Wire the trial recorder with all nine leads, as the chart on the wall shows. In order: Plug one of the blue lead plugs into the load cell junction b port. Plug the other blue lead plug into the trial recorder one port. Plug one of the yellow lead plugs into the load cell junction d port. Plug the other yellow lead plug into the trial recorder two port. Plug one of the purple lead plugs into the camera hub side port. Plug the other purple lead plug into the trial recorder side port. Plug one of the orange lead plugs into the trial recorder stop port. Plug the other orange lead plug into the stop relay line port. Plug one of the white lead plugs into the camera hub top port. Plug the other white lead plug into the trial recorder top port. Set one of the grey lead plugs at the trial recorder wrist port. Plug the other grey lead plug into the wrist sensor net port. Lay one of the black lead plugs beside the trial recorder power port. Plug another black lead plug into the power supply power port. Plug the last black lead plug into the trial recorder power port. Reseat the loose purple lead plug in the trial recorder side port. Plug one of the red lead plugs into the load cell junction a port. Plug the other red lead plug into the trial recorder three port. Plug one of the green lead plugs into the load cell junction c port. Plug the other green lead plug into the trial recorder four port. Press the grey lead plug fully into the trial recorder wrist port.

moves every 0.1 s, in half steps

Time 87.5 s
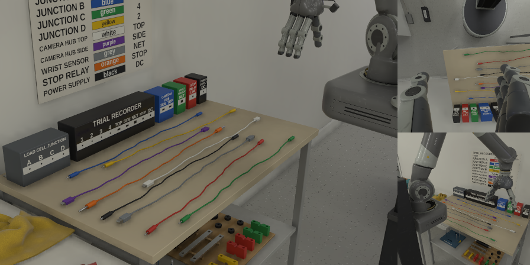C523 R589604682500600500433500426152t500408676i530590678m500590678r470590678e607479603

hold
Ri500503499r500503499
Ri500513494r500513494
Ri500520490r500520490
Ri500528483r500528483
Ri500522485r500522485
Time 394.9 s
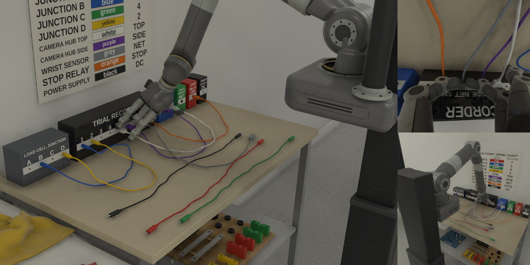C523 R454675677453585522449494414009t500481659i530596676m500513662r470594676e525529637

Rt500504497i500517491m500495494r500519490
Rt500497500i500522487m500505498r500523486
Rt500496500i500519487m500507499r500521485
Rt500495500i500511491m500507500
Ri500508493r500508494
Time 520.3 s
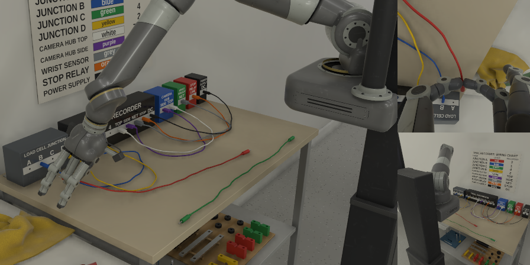C523 R417671564465593512458496409000t500485658i530595676m500508661r470595676e506537587

R415510552500542500500
R423512548500532500500
R433514542501518502500
R448514535501508502500
R458512525
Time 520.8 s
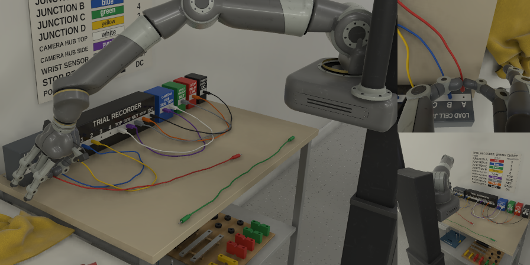C523 R399675576470594519440496420000t500485658i530595676m500508661r470595676e501557587

R469512519t500508495i500499500m500486492
R481510514t500508496m500488493
R491504508t500505497i500499501m500492495r500499500
R497500503
R500500500500500503500
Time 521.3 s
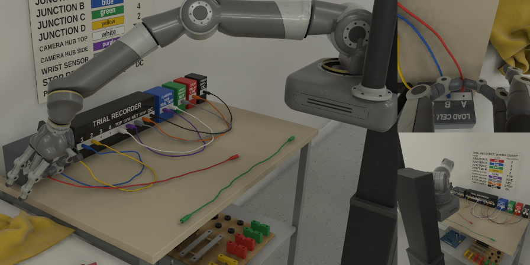C523 R395677578469593519440496420000t500485658i530594677m500508661r470593677e500564586

Rr500501500
hold
hold
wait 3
R494496502
R488494505500502500500
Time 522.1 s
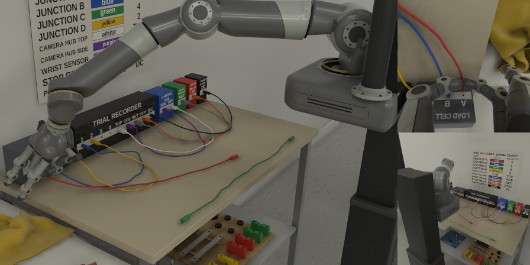C523 R394677578468593519440496420000t500485658i530594677m500508661r470595676e500564587

R485496505
R488498505
R493498504
R497498503500500500500
hold
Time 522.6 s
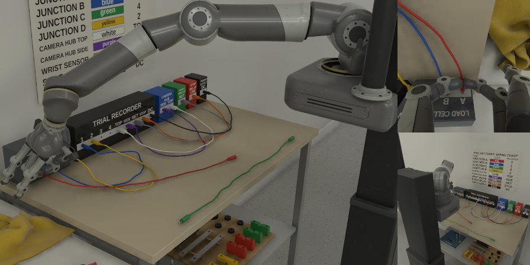C523 R392676579469593519439496421000t500485658i530594677m500508661r470595676e500568586

hold
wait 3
R498500501
hold
R498500501
R497498503
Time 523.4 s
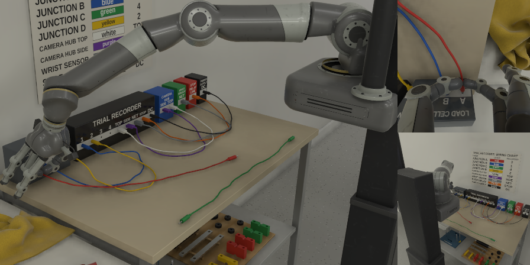C523 R392676580469593519439496421000t500485658i530594677m500508661r470595676e500568586

R495500504
R494500505
R494500505500498500500
R492498507500494500500i500501499m500491495
R494500508500490500500t500506497m500490494
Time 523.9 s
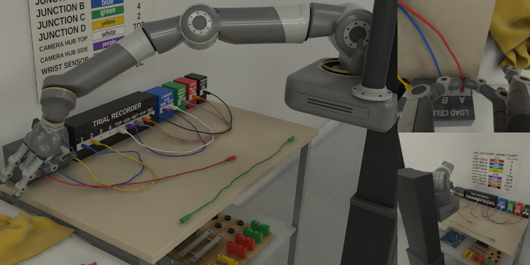C523 R390676580469593518441496420000t500485658i530594677m500508661r470595676e500571585

R492500509501488502500t500507496m500488493
R492498507501492502500t500508495m500487492
Rt500509495m500486491
Rt500510494m500484490
hold
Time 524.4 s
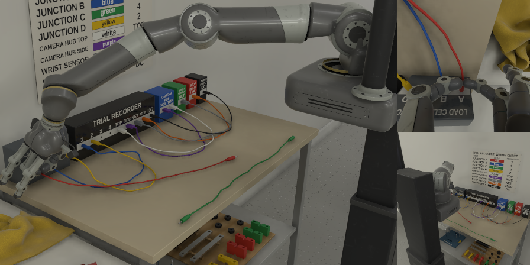C523 R390676581468593517445496417000t500485658i530595676m500508661r470595677e500570587

R495498504t500512493i500501500m500482488r500501499
R492498507500498500500t500516490m500476482
R491498508500496500500m500475482
R488498510500494500500i500499500m500474481
R486496512
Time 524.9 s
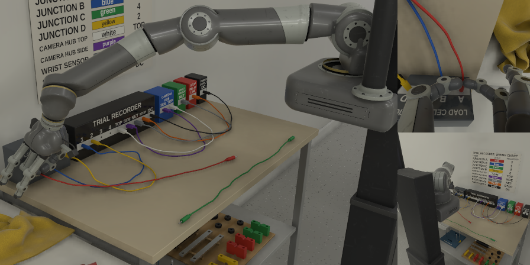C523 R389676581468593516447496415000t500485658i530595676m500508661r470595676e500572587

R484494512
R482494513
R484496512t500517489r500499501
R483494514
hold
